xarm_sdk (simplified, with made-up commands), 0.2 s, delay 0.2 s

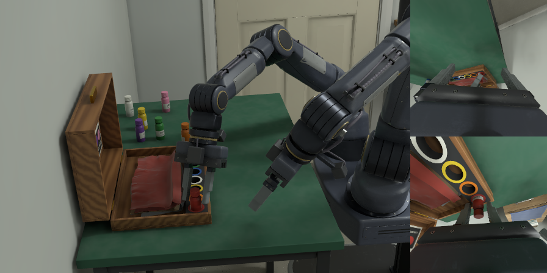R 526 279 57, 19 43 -88, -91 41 0, 37. L 374 350 110, 45 -27 -85, 52 85 0, 110. Base. Camera 508 1302 734, -1 -89 -46, -100 4 -6
right.set_servo_cartesian([525.6, 278.7, 57.1, -180.0, 28.3, -114.0])
right.set_gripper_position(285)
left.set_servo_cartesian([374.3, 349.8, 109.5, 179.7, 31.4, 148.6])
left.set_gripper_position(847)
base.move(0.0, 0.0, 0.0)

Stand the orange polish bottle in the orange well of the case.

right.set_servo_cartesian([523.6, 251.1, 95.0, -180.2, 28.6, -114.9])
right.set_gripper_position(303)
left.set_servo_cartesian([374.1, 349.7, 109.7, 179.7, 31.3, 148.6])
base.move(0.0, -0.1, 0.0)
